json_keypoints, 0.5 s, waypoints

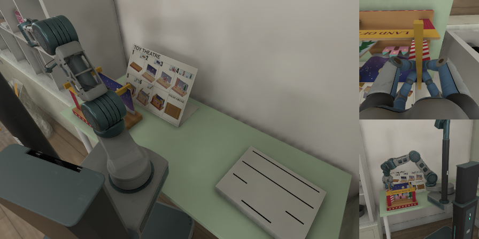R 434 469 217, 30 -11 -95, 87 44 22, 20, tips 0 -19 156, 20 0 156, 0 20 157, -19 0 157. Base. Camera -250 -286 809, 67 24 -71, 34 -94 0
{"arm": {"points": [397.8, 483.0, 330.2, 416.2, 460.6, 212.0, 451.4, 478.3, 221.0], "thumb": [0.0, -19.4, 156.3], "index": [19.7, 0.0, 156.1], "middle": [0.0, 20.0, 157.0], "ring": [-18.8, 0.0, 157.1]}, "base": [0.0, 0.0, 0.000]}

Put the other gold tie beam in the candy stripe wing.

{"arm": {"points": [397.8, 482.5, 322.0, 422.8, 463.5, 205.5, 444.8, 474.5, 211.1], "thumb": [0.0, -16.1, 155.0], "index": [14.3, -1.0, 154.1], "middle": [0.0, 13.7, 154.6], "ring": [-11.6, -1.0, 153.9]}, "base": [0.2, 0.0, 0.000]}
